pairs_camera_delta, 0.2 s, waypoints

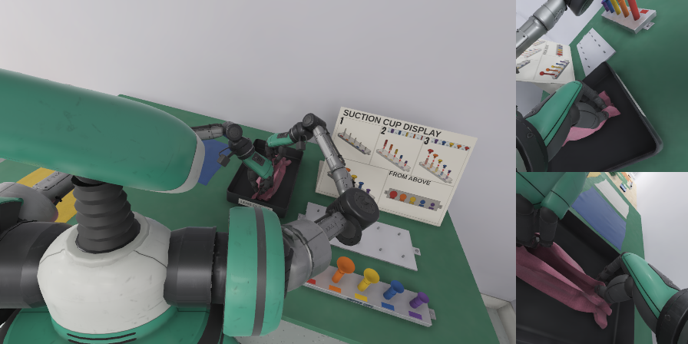R 55 -42 945, -12 70 71, -94 -31 14, 0, tips 15 37 124, 21 50 125, 2 49 126, -12 47 122, -28 49 109. L 2 59 822, -8 72 69, -95 -27 17, 0, tips 15 -41 124, 19 -56 125, 3 -54 126, -13 -48 122, -27 -50 109. Base. Camera 619, 11 -74 -67

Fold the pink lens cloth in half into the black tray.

R: position x=+0 y=-16 z=-15 rotation rx=+1.6 ry=+1.2 rz=-1.0 thumb thumb_x=+6 thumb_y=+41 thumb_z=-23 index index_x=-3 index_y=-23 index_z=-12 middle middle_x=+3 middle_y=-13 middle_z=-7 ring ring_x=+0 ring_y=+0 ring_z=+0 little little_x=+0 little_y=+1 little_z=+0 | L: position x=+1 y=-17 z=-15 rotation rx=+2.3 ry=-0.4 rz=+0.8 thumb thumb_x=+7 thumb_y=-40 thumb_z=-24 index index_x=+1 index_y=+21 index_z=-10 middle middle_x=+2 middle_y=+14 middle_z=-7 ring ring_x=+0 ring_y=+0 ring_z=+0 little little_x=+0 little_y=+1 little_z=+1 | base forward=+0 left=+0 turn_left=+0.0
